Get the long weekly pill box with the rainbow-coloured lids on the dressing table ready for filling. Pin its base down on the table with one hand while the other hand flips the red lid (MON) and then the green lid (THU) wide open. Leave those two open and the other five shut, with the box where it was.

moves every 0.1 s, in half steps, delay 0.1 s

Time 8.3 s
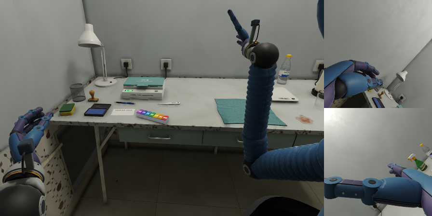C528 R564533471428492569569497572116t619485592i527664608m504669621r481663612e602659413 L434566362535496593593512465023t521427636i523389642m506389642r489389637e456677245

R475512501536476486500t508506488i500497503m500503497 L512518552498514522500t500501500
R471518498543472483500t508506488e614544453 L512522558498516527500
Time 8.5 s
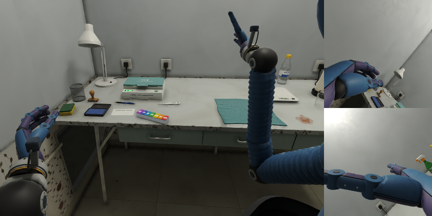C528 R561534471423489563564486576116t625489585i527663609m504671619r481663612e608662410 L435568367539499592590518461024t521428637i523389642m506389642r489388637e454676244

R471520493543472483500t507506488i500499501e628532455 L513522560498516527500t500499499
R472522490543472482500t507506488 L513522560498516527500t501497499
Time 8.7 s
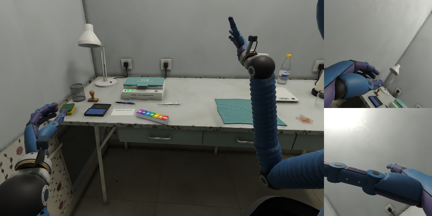C528 R558535471418487555557474578116t629492578i527661611m504672618r481663612e620667406 L436570371544503590587524457024t521428636i523389642m506389642r489388637e450674243

R472524483543472482500t506505487 L511520560498516527500
R473528479543472482500t505506487 L511524560498516527500
